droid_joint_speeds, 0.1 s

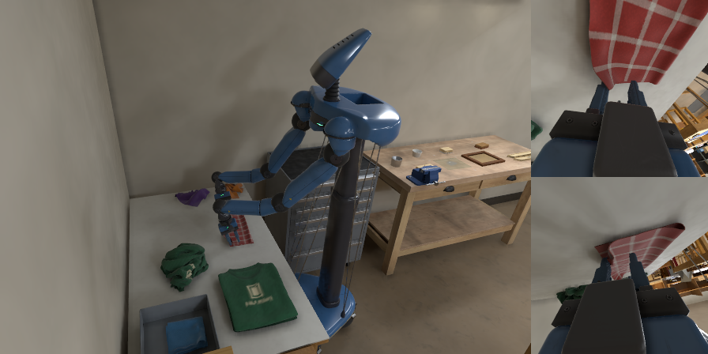R joints 23 23 60 34 -105 70, 497 -261 34, -13 64 -76, -99 -5 13, 35. L joints -26 33 50 2 -101 -64, 497 0 29, -29 10 -95, -96 -1 29, 35. Torso joints 759. Base. Camera 733 1431 1206, -24 -85 -48, -97 25 3

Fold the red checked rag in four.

[0.03, 0.19, -0.11, 0.00, -0.08, 0.02, 0.63, 0.05, 0.20, -0.16, -0.02, -0.04, -0.05, 0.62, 0.003, 0.000, 0.000, 0.00]
